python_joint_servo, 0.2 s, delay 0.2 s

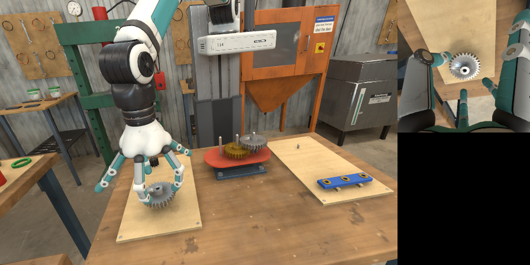R joints 33 74 53 0 52 -53, 648 -376 76, 0 0 -100, 94 34 0, 86, tips 0 -51 147, 111 -36 131, 30 42 147, -30 41 147, -111 -36 131. Torso joints 886. Base. Camera 1002 -324 350, -89 15 -43, 21 97 -8
arm.servo_j([0.569, 1.297, 0.927, -0.002, 0.916, -0.916])
arm.gripper.move(0.086)
arm.move_thumb(0.000, -0.051, 0.147)
arm.move_index(0.111, -0.036, 0.131)
arm.move_middle(0.030, 0.042, 0.147)
arm.move_ring(-0.030, 0.041, 0.147)
arm.move_little(-0.111, -0.036, 0.131)
torso.move(0.886)
base.move(0.000, 0.000, 0.000)

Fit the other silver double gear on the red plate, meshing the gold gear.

arm.servo_j([0.567, 1.359, 0.879, -0.001, 0.901, -0.915])
arm.gripper.move(0.087)
arm.move_thumb(0.000, -0.050, 0.147)
arm.move_index(0.113, -0.037, 0.129)
arm.move_ring(-0.031, 0.042, 0.147)
arm.move_little(-0.114, -0.037, 0.128)
